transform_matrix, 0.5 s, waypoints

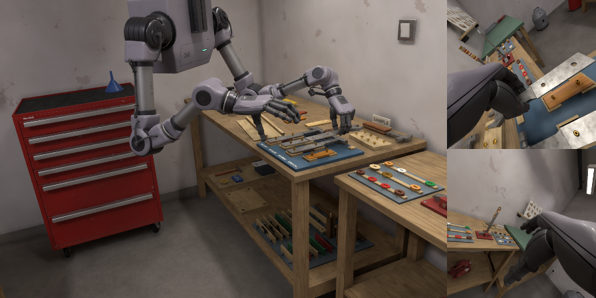R 493 -250 276, 53 18 -83, 82 13 56, 96, tips 15 -12 123, 26 105 124, 5 106 125, -16 106 122, -40 102 103. L 557 234 108, 0 -1 -100, -77 64 0, 18, tips 15 -31 124, 22 -64 125, 5 -64 125, -12 -43 56, -28 -40 51. Base. Camera 844 -1170 606, -47 80 -36, 88 47 -8
right matrix: -0.208 0.820 0.533 0.493 0.975 0.130 0.179 -0.250 0.077 0.557 -0.827 0.276; gripper: 0.096; thumb: 0.015 -0.012 0.123; index: 0.026 0.105 0.124; middle: 0.005 0.106 0.125; ring: -0.016 0.106 0.122; little: -0.040 0.102 0.103
left matrix: -0.641 -0.767 -0.002 0.557 -0.767 0.641 -0.006 0.234 0.006 -0.002 -1.000 0.108; gripper: 0.018; thumb: 0.015 -0.031 0.124; index: 0.022 -0.064 0.125; middle: 0.005 -0.064 0.125; ring: -0.012 -0.043 0.056; little: -0.028 -0.040 0.051
base: 0.000 0.000 0.000

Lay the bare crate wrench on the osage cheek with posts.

right matrix: -0.208 0.820 0.534 0.494 0.975 0.130 0.179 -0.250 0.078 0.558 -0.827 0.276
left matrix: -0.665 -0.747 0.016 0.553 -0.747 0.665 -0.019 0.238 0.004 -0.025 -1.000 0.056; gripper: 0.003; thumb: 0.017 -0.053 0.116; index: 0.021 -0.053 0.122; middle: 0.005 -0.052 0.119; little: -0.027 -0.040 0.052
